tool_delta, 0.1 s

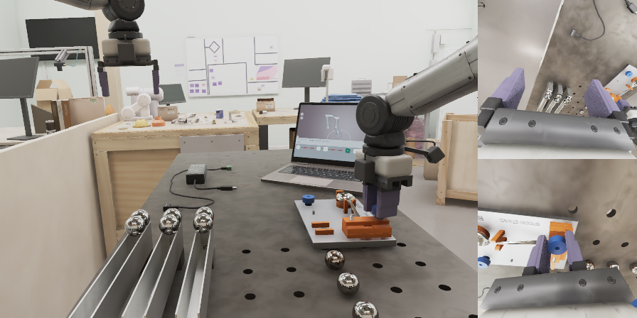R 252 246 644, 0 100 0, 30 0 -95, 26. L -234 20 808, 0 100 0, 97 0 24, 94. Base. Camera 1262, -1 22 98, 100 4 0

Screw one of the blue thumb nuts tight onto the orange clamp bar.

R500500500500500555510 L500500500 B500500500
